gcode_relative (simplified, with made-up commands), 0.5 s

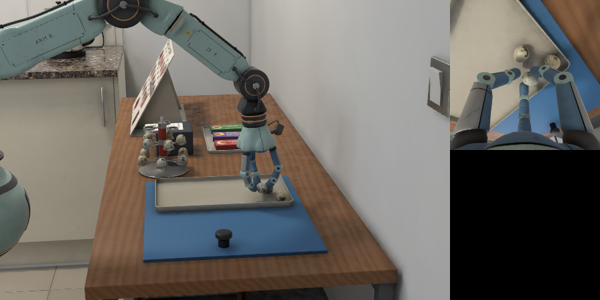R 581 -259 48, 6 -7 -100, -30 -95 5, 22, tips 0 -17 146, 18 8 146, -18 8 146. Base. Camera -391 -1524 637, 54 79 -30, 82 -57 -1

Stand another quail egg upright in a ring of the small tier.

G91 G1 X-29.1 Y36.2 Z68.3 A13.2 B6.3 C3.1 S7.3
